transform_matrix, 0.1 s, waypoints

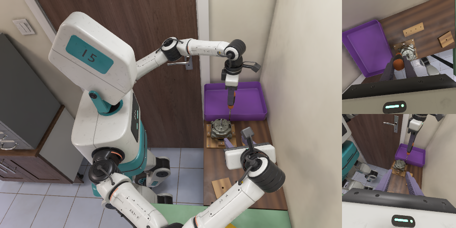R 505 -183 323, -1 77 -63, 100 0 0, 50. L 565 90 239, 0 0 -100, -35 -94 0, 30. Base. Camera 347 -581 970, -6 66 -75, 99 -8 -15
right matrix: 0.000 1.000 -0.006 0.505 0.635 0.005 0.772 -0.183 0.773 -0.004 -0.635 0.323; gripper: 0.050
left matrix: 0.937 -0.349 -0.003 0.565 -0.349 -0.937 -0.003 0.090 -0.001 0.004 -1.000 0.239; gripper: 0.030
base: 0.000 0.000 0.000

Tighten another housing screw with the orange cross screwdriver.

right matrix: -0.001 1.000 -0.005 0.505 0.627 0.004 0.779 -0.184 0.779 -0.002 -0.627 0.323
left matrix: 0.868 0.496 -0.005 0.566 0.496 -0.868 -0.002 0.087 -0.005 -0.001 -1.000 0.239; gripper: 0.000
